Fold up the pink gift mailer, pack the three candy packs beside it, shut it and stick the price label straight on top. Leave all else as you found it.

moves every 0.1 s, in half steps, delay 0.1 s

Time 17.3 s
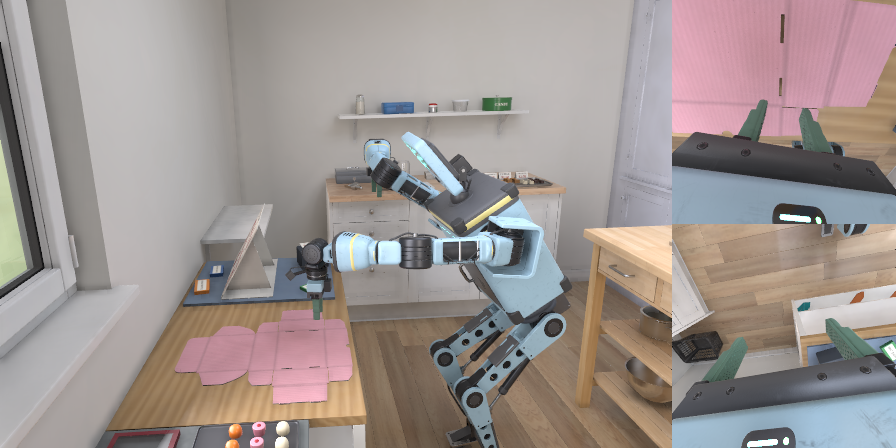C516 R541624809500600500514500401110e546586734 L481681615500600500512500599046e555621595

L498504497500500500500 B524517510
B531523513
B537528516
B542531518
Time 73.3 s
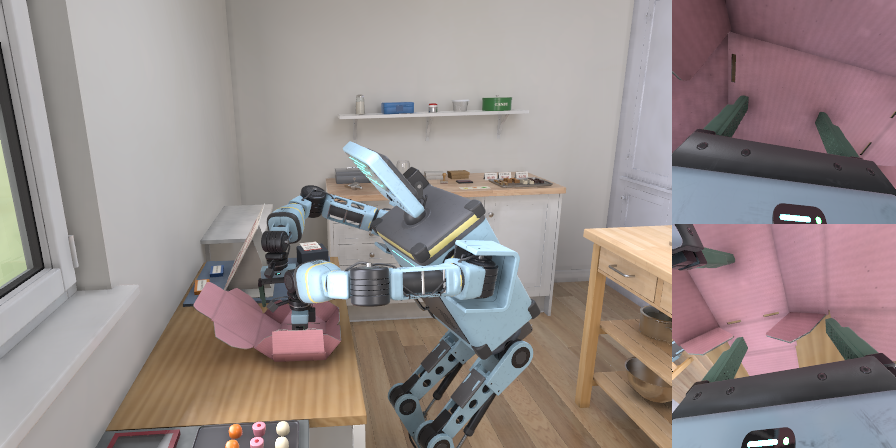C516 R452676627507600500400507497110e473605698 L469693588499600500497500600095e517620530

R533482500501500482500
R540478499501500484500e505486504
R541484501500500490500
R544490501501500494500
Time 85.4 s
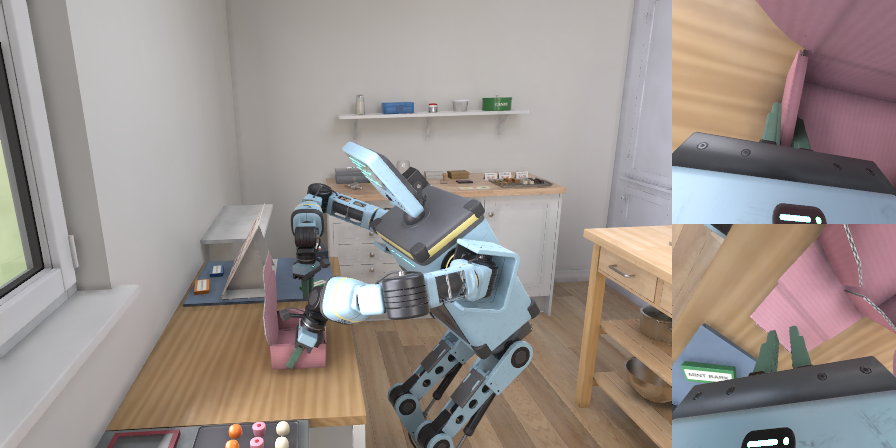C516 R471679646500600500460500408017e480607721 L463691560453588498496500600010e536616506

R475552565502438499500
R482556542501458502500
R490554513501480502500
R497534492
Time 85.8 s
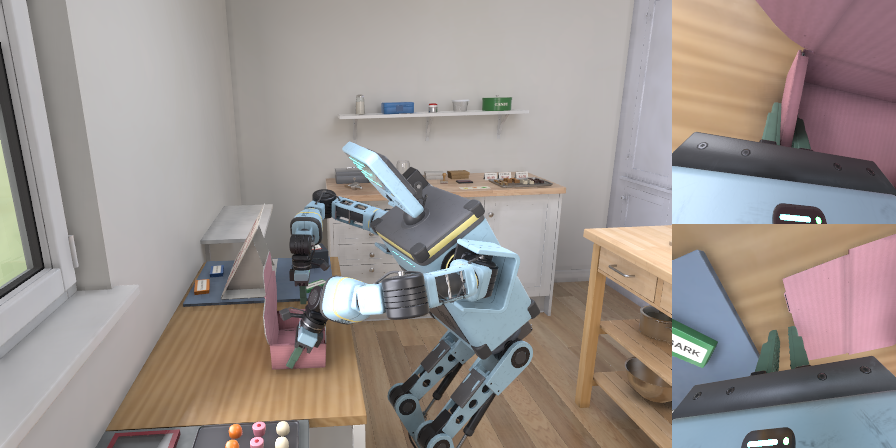C516 R466690659500600500501500400014e484616732 L463691560453588498497500600010e536616506

R498510481500498500500e489494483
R498490481 L497522502
R498472484
R498460478
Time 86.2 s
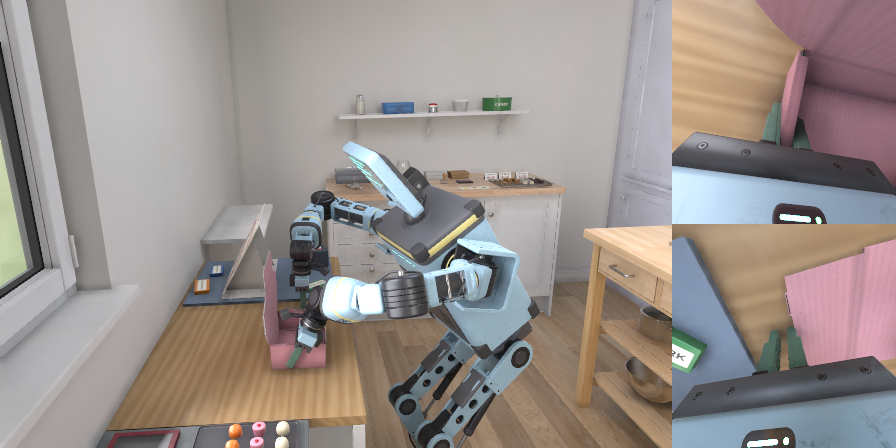C516 R466693658500600501505501400011e483616730 L463691560453588498497501600010e536616506

R498456471
R499460466
R499466460
R500480457
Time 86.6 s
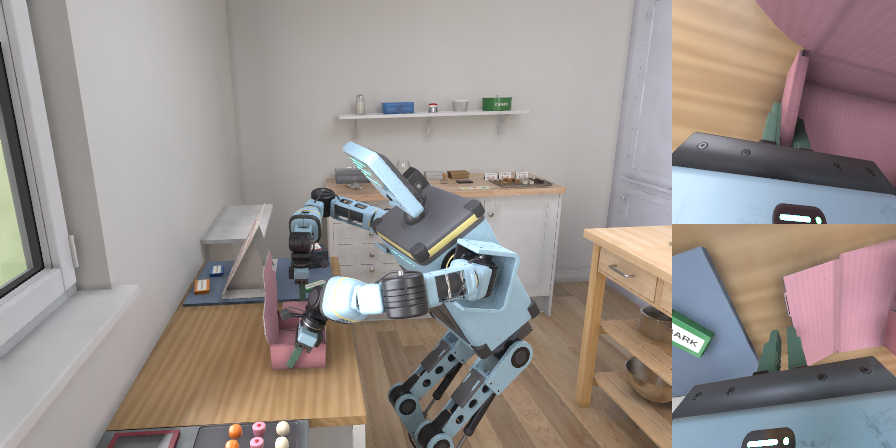C516 R466684655500600502505502400010e482612728 L463691560453588498497501600010e536616506

R500498454
R499528453e479502460
R499556453e476508456
R499554460e477518457
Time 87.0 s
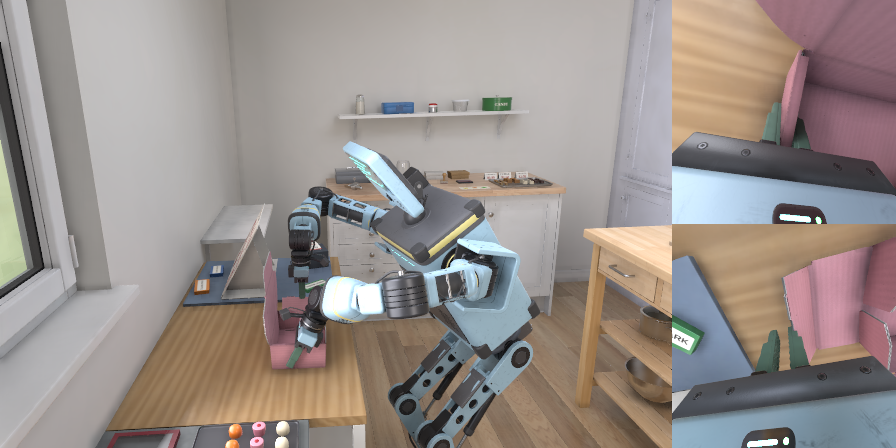C516 R466683647500600501505501400014e479611721 L463691560453588498497500600010e536616506

R498504501500500500500 L497502500500500500500
hold
hold
R499504498
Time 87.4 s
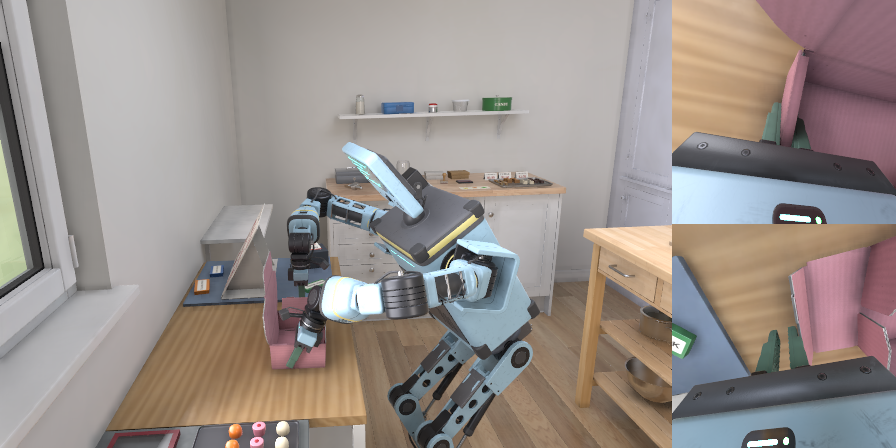C516 R466683647500600500505500400013e479611721 L463691560454589498497500600010e536616506

hold
R499502496494500499497 L498506501
R502500486474502500500 L498512501
R503498478459502499500 L498518501
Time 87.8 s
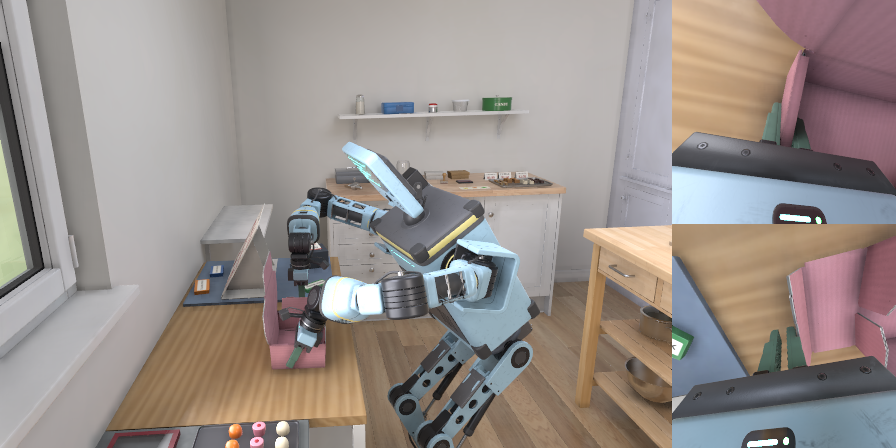C516 R466683646500600496505496400010e479611722 L463691560454589499497500600010e536616506

R502500476456502499500
R502504476463500498500
R501508479472500499500
R501514484484500499503
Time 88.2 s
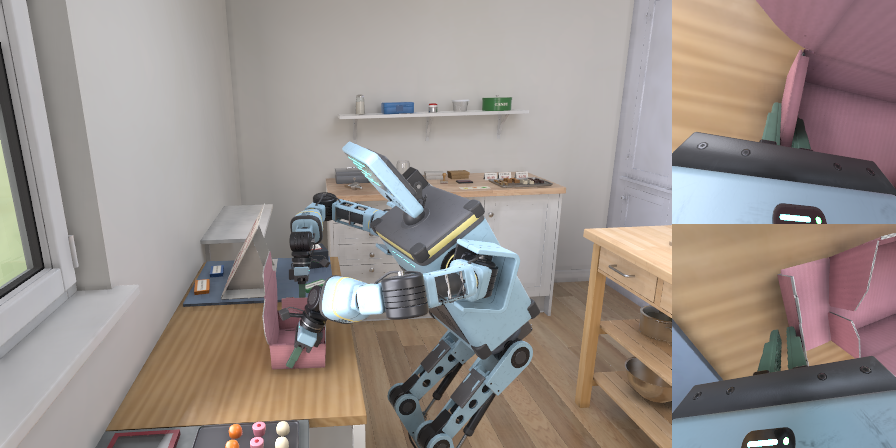C516 R466684641501594467503467406010e484618733 L463691560453588498497500600010e536616506

R500524490500500500503
R498532494517500499500e477494467
R499534498532500498500e466480443
R496530501541500501500e461474427
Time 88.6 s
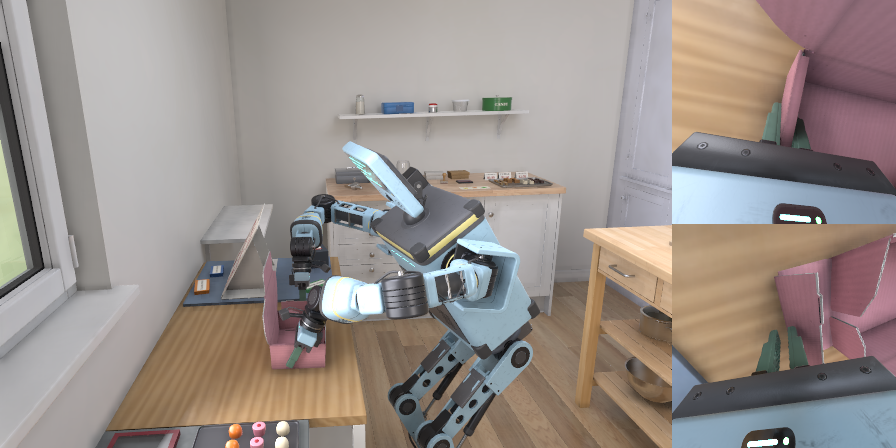C516 R467688640501595470503470405012e483620731 L463691560453588498497500600010e536616506

R497524502547500502500e460474412
R497518502542500503500e467478419
R497514500524502502503e482490451
R497512500507502499503e494500482
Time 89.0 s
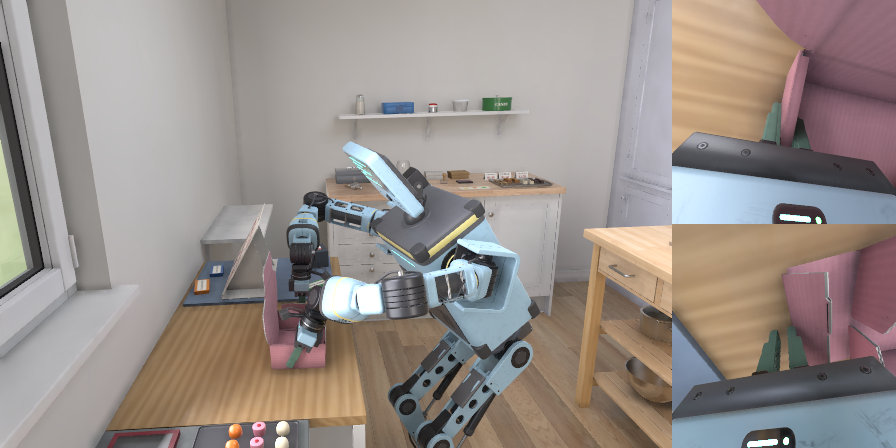C516 R467691640499600499504499400012e476614716 L463691560453588498497500600010e536616506

R497510500502500499500
hold
R498510497
hold
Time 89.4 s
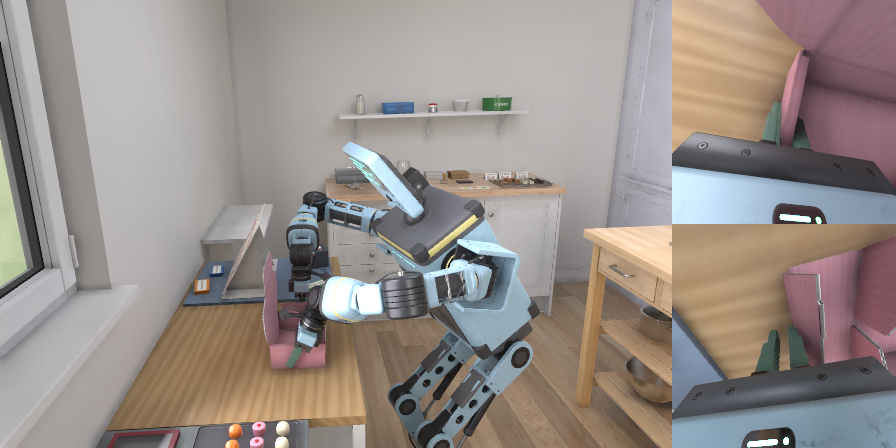C516 R467691640500600500504500400013e475614714 L463691560453588498497500600010e536616506

hold
hold
R496492495502500499509
R495474491502498499515
R495458484
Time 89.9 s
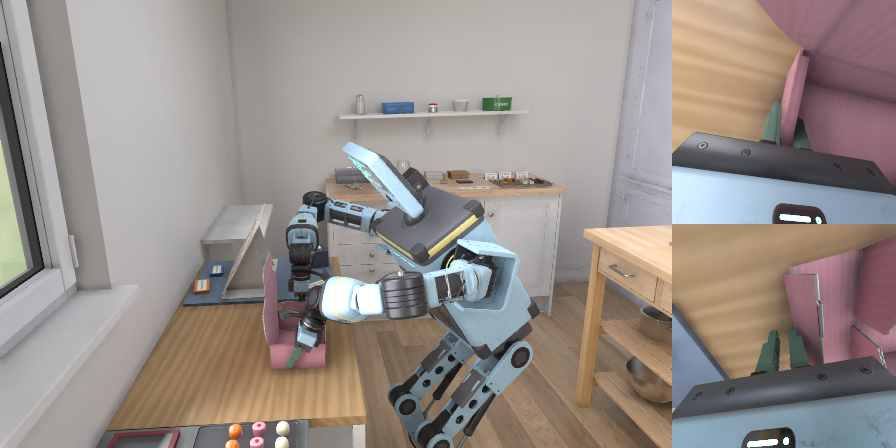C516 R467691641500600501504501400014e475613714 L463691560453588498497500600010e536616506

R498456474498500501509
R498460468
R498464468500500500506
R498464474e500476480
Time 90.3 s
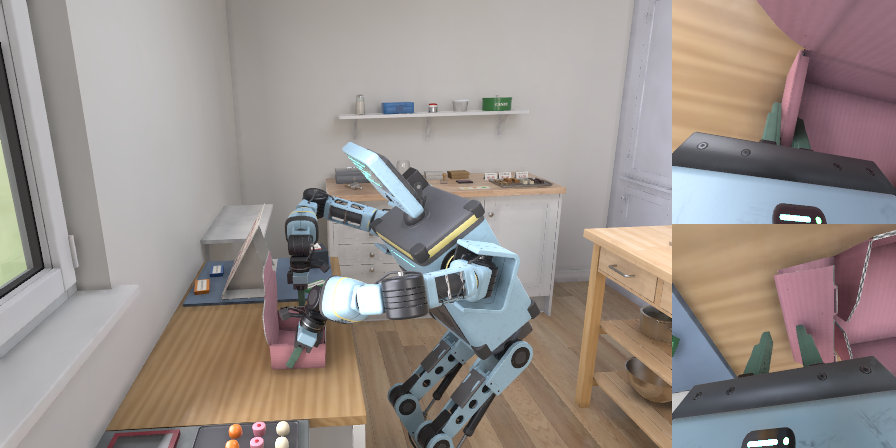C516 R467681636500600501504501400039e475610711 L463691560453588498497500600010e536616506

R499466476497500500506e502478486
R498472474484500499500e505494509
R498480474472500499504e509508534
R498490474462500499500
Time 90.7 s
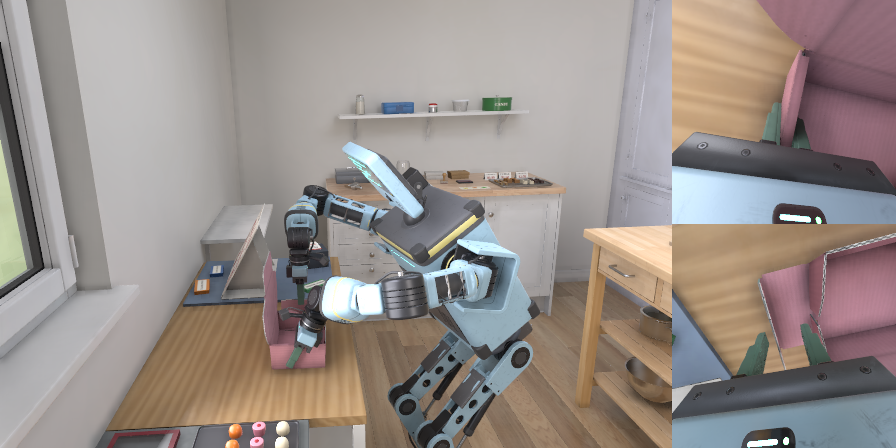C516 R467674630501600493504493400050e476606709 L463691560453588498497500600010e536616506

R499500473458500497500
R499502483472500499500
hold
hold
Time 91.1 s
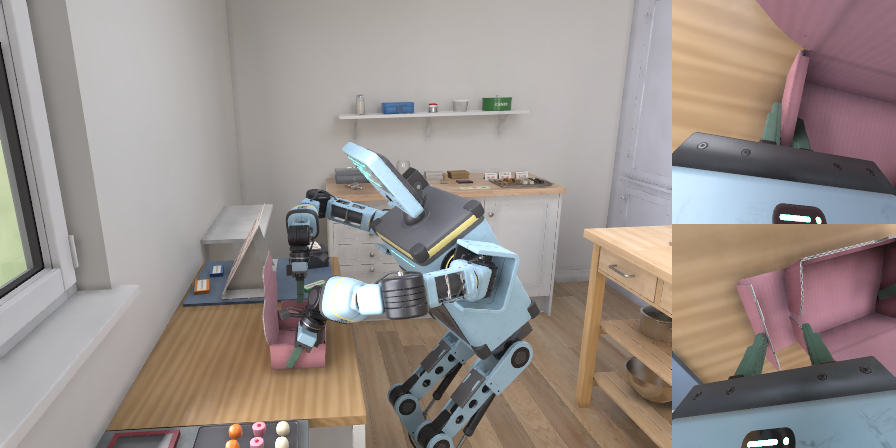C516 R467673626501595470504470405050e478612718 L463691560453588498497500600010e536616506

R499502498
R500504503499500498497
R500510523489500499500 L498518501498500501500
R499516544479500499500
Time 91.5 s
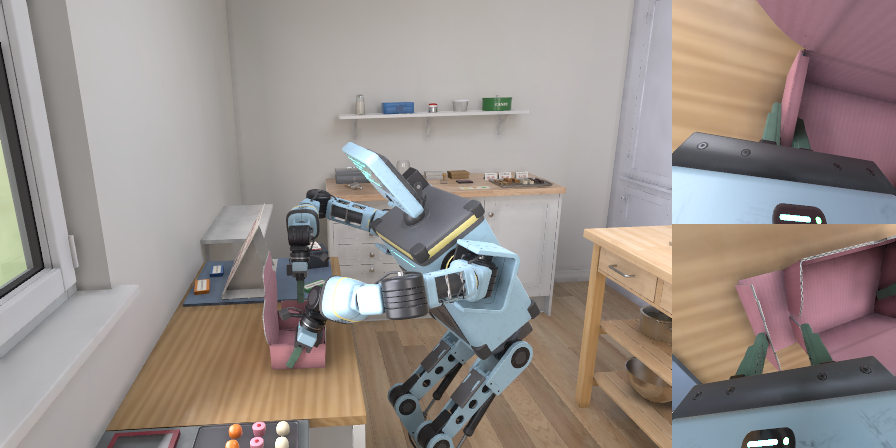C516 R467674627501595468504468405047e478612719 L463691560453588498497500600010e536616506

R499526544474500500500 L497518500498500501500
R499534531476502498500 L497518500496500501500
R498546514479500499500
R499554498482500499500e512532519
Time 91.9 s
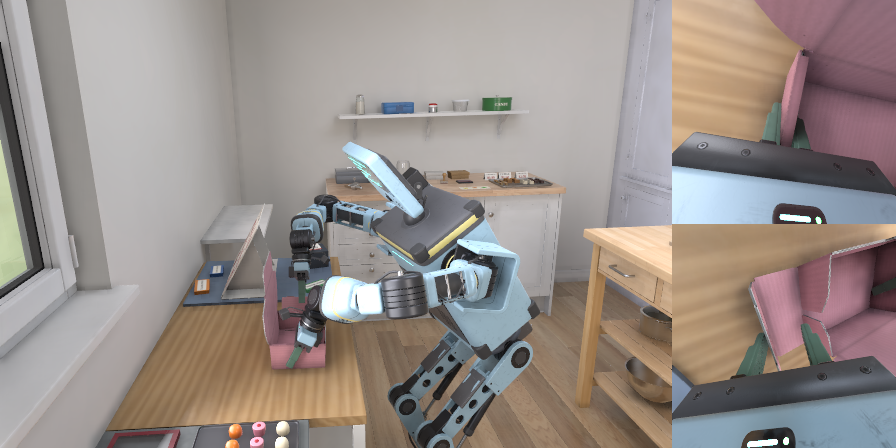C516 R467680635501588452503452412047e485621735 L463691560453588498497501600010e535616506

R499554488e497520500
R498544484497500500500e488516484
R499528483e487506483
R499508486e491502489
